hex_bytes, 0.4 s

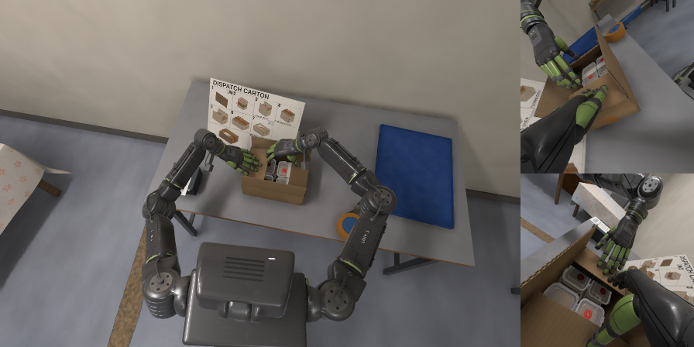R 87 1025 543, 0 100 0, -97 0 22, 96, tips 15 -15 122, 21 106 124, 4 107 126, -12 107 122, -27 103 103. L -117 1065 534, -11 99 -1, -99 -11 0, 32, tips 55 -104 74, 27 -143 98, 5 -159 94, -18 -145 97, -40 -123 85. Base. Camera 1977, 0 90 43, 100 0 0

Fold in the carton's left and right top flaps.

8018919DF8008008001A180681E8048008008008008008008008008008008008007F280B82D7FF7F7803B5380080080080080080080682C82E800800800800800800800800800
